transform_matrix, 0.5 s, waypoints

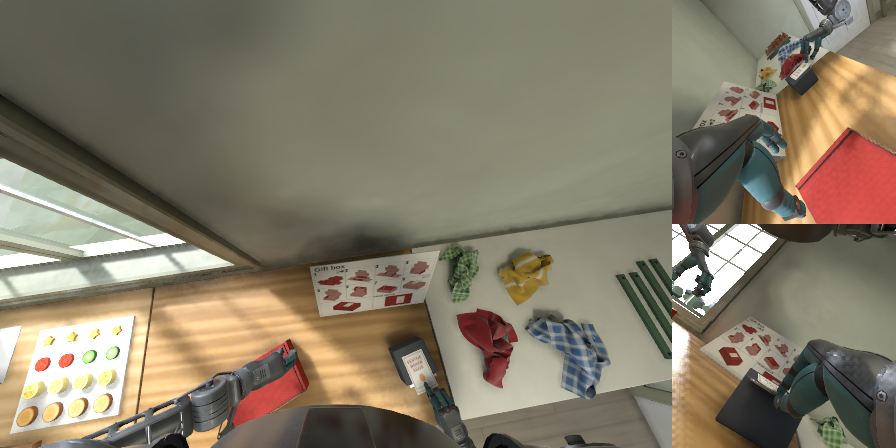R -18 -301 84, 71 28 -64, 60 22 77, 0, tips 15 37 124, 16 52 126, 6 43 72, -10 40 64. L 74 178 172, 13 5 -99, -31 95 1, 78, tips 15 0 125, 23 -93 126, 6 -93 125, -10 -40 66. Base. Head 0 69. Camera 216 0 965, 36 0 -93, 0 -100 0
right matrix: -0.358 0.602 0.714 -0.018 0.934 0.224 0.279 -0.301 0.008 0.767 -0.642 0.084; gripper: 0.000; thumb: 0.015 0.037 0.124; index: 0.016 0.052 0.126; middle: 0.006 0.043 0.072; ring: -0.010 0.040 0.064
left matrix: -0.941 -0.314 0.129 0.074 -0.310 0.950 0.049 0.178 -0.138 0.006 -0.990 0.172; gripper: 0.078; thumb: 0.015 0.000 0.125; index: 0.023 -0.093 0.126; middle: 0.006 -0.093 0.125; ring: -0.010 -0.040 0.066
base: 0.000 0.000 0.000
head: 0.000 1.199

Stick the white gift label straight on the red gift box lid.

right matrix: -0.359 0.605 0.711 -0.034 0.933 0.226 0.279 -0.307 0.008 0.764 -0.646 0.125; thumb: 0.016 0.047 0.121; index: 0.019 0.041 0.122; middle: 0.006 0.044 0.066; ring: -0.010 0.040 0.059
left middle: 0.006 -0.094 0.125
head: 0.000 1.198
